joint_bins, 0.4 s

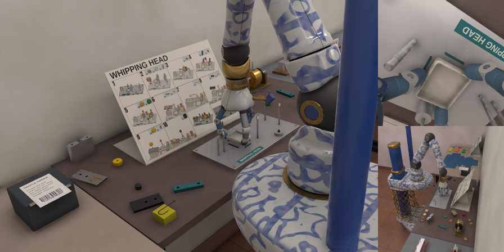R joints 2 25 -21 129 18 29 -127, 387 -124 36, 0 0 -100, 0 100 0, 55, tips 0 -28 146, 34 20 146, -34 20 146. Torso joints 501. Base. Camera -268 647 581, 67 -59 -45, -69 -71 -9

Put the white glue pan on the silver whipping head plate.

135 132 133 128 132 126 121 72 128 128 128 128 128 128 128 128 128 128 128 128 128
